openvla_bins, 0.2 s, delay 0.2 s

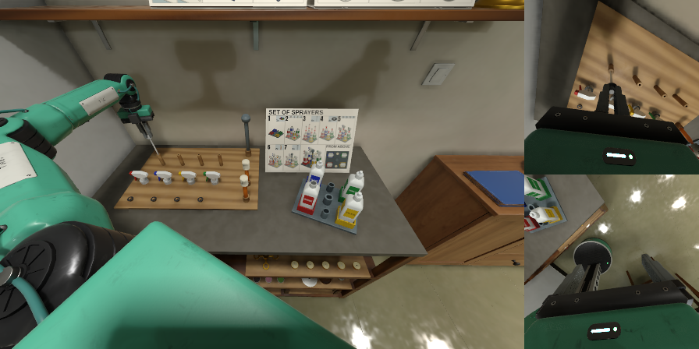R 514 72 202, 0 70 72, 87 35 -34, 110. L -508 -178 778, 0 70 72, 97 -18 17, 10. Base. Head 29 46. Camera 1488, 0 -70 -72

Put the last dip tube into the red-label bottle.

128 128 128 128 128 128 255 156 123 107 127 130 129 1 128 128 128 128 128
